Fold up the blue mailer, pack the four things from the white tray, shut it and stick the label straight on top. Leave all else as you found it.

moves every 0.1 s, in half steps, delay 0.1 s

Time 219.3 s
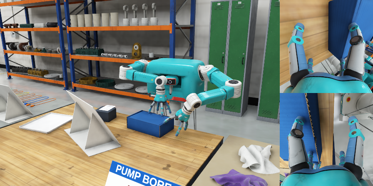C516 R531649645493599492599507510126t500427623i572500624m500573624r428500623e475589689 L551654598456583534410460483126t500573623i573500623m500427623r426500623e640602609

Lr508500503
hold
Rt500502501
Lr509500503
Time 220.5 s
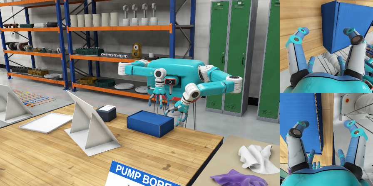C516 R528635647493599492599508510107t500440624i561500623m500561623r440500623e471581691 L549640600459587527409463481106t500559623i560500623m500440623r442500623e639593608

R401484573t500505500i489500500m500489500r511500500 L437456543456470483500t500495500i488500500m500513500r512500500e429442494
R407482574504500499500t500506500i489500500m500489500r511500500 L437466541456468486500t500494500i487500500m500513500r512500500e410432500
R403482575504500497500t500507500i489500500m500488500r512500500 L434474544455468489500t500492500i488500500m500512500r512500500e395446507
R401484573504500497500t500508500i488500500m500488500r512500500 L434484546455468491500t500492500i488500500m500512500r512500500e381466516
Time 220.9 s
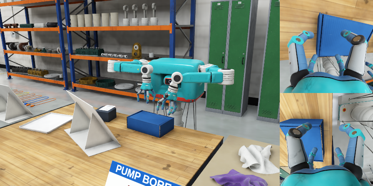C516 R507632663495600494599505510088t500446624i548500623m500548623r453500623e450579708 L536632608469595490410468472085t500553623i546500623m500454623r455500623e624581607

R404482571t500509500i488500500m500488500r512500500 L434488546454468495500t500491500i493500500m500505500r505500500e375478526
R405484573504500499500t500509500i488500500m500488500r512500500 L432496549453470497500t500492500i495500500m500505500r505500500e367486539
R405484575504500499500t500509500i494500500m500495500r506500500 L432502547453470499500t500488500i496500500m500504500r504500500e364492554
R403484575504500499500t500512500i494500500m500494500r506500500 L432506547451472502500t500496499i492500498m500508498r509500498
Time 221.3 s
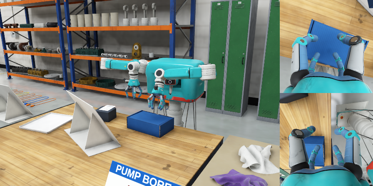C516 R485629679497600496599503510064t500457624i534500624m500534623r467500623e436577732 L521630617481586452416461463065t500542623i536500623m500464623r464500623e597575613

R405480573504500499500t500513500 L432506547450474504500t500484496i474500491m500525491r526500491
R405482573t500510497i483500495m500483495r517500495 L432508549450476506500t500496500i499500500m500500501r499500500e377498605
R403482573504500499500t500503500i498500500m500498500r501500500 L436508546452478506500t500490499i491500498m500509498r509500498e391496616
R403482573t500501500 L459502531468486504500t500504502i512500504m500488504r487500504e433504581
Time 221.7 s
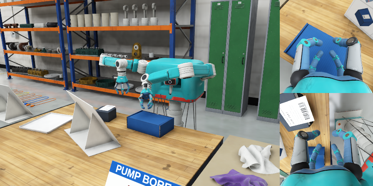C516 R464625695499600498599502511042t500471623i526500623m500526623r474500623e431574760 L506632626493562422425445464037t500529621i520500619m500479619r480500619e568575632

R408484568502500500500
R443488542502500500500
R481494516 L502500500i505500501
Ri501500500m500501500r499500500
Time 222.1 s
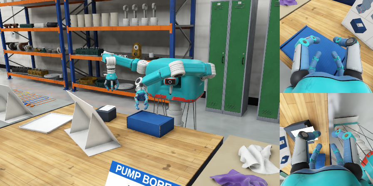C516 R446622708500600500599500510042t500472623i527500623m500527623r473500623e434571780 L501632629497550413428439467050t500532623i531500623m500469623r469500623e560576642

hold
hold
hold
hold
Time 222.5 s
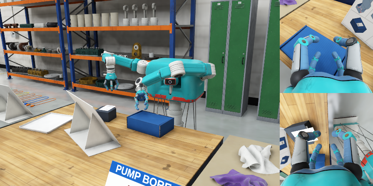C516 R446622709500600500599500510042t500472623i528500623m500528623r472500623e434571780 L501632629497550414428439467052t500533623i533500623m500467623r467500623e560576642

R502496502
hold
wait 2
Le501510496
L500498502e503530487
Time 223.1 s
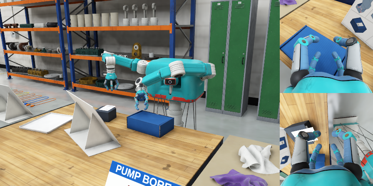C516 R446622709500600500599500510043t500472623i528500623m500528623r472500623e434571780 L501632629497550414428439467052t500533623i533500623m500467623r467500623e560576642

Re500500498 Le508544480
Le509546482
Le507542486
hold
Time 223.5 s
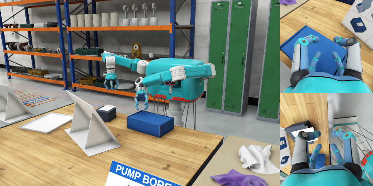C516 R446622709500600500599500510043t500472623i528500623m500528623r472500623e434571780 L501632629497550414428439467052t500533623i533500623m500467623r467500623e561584638

L502498502
hold
hold
hold
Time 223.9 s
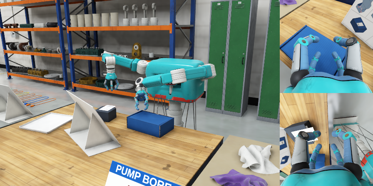C516 R446622709500600500599500510043t500472623i528500623m500528623r472500623e434571780 L501632629497550414428439467052t500533623i533500623m500467623r467500623e562586638

B500500495
B500500486
B500500472
R501498506 L499496504 B500499459
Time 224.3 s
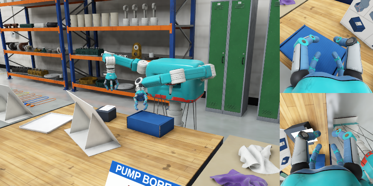C516 R445622711500600500600500508043t500472623i528500623m500528623r472500623e435571782 L499632631495550414427439469052t500533623i533500623m500467623r467500623e561586638

B500498450
B500496442
R500498502 L500498500 B500495434
B500493430
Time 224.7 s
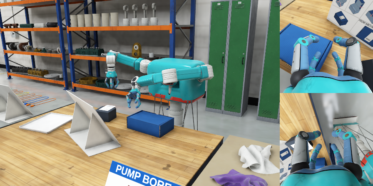C516 R445622731500600500600500492043t500472623i528500623m500528623r472500623e445571800 L484632643481550416423439481052t500533623i533500623m500467623r467500623e548587640

R500496502 L500498502 B501490428
B501488426
B501485429
B501483433
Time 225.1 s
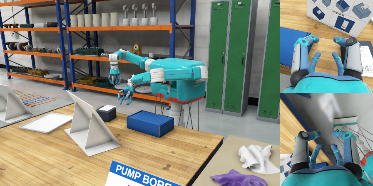C516 R449622758500600500595500470043t500472623i528500623m500528623r472500623e465571826 L468632663462550422421439499052t500533623i533500623m500467623r467500623e529587646

B502480436
B503478441
B504476450
B504474465
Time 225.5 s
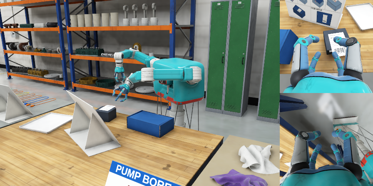C516 R458622781500600500588500452043t500472623i528500623m500528623r472500623e487571844 L458632684448550431422439515052t500533623i533500623m500467623r467500623e514587655

R500498498 B504473477
B503472486
R500498500 L502496500
hold
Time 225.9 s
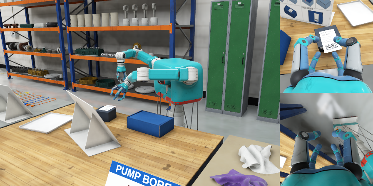C516 R461622787500600500584500446043t500472623i528500623m500528623r472500623e497571850 L454633690444550434423439519052t500533623i533500623m500467623r467500623e507587659

hold
hold
hold
L501510516500504500500e501498514 B500500500
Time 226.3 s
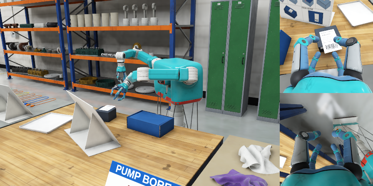C516 R460622787500600500584500446043t500472623i528500623m500528623r472500623e496571849 L454632690444550434423439519052t500533623i533500623m500467623r467500623e507586659

L498524531500506500500e502500530
L499530535500508500500e501510535
L497534525500508500500e502524518
L492540510500508500500
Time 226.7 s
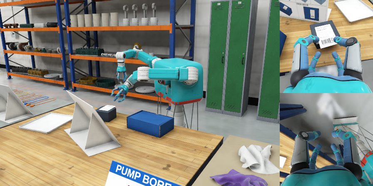C516 R461622787500600500584500446043t500472623i528500623m500528623r472500623e497571850 L454638696440550437424439523052t500533623i533500623m500467623r467500623e508587664

L489538496500508502500e500516500
L488530490e500500500
L485516485e500496498
L484508483e500492498
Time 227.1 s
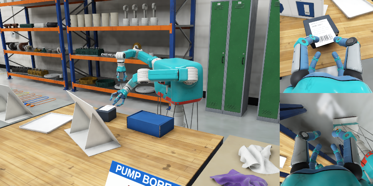C516 R461622787500600500584500446043t500472623i528500623m500528623r472500623e496571849 L451646695437550440426438526052t500533623i533500623m500467623r467500623e508591665

L481506479
L481504479
L484504481
L490500490
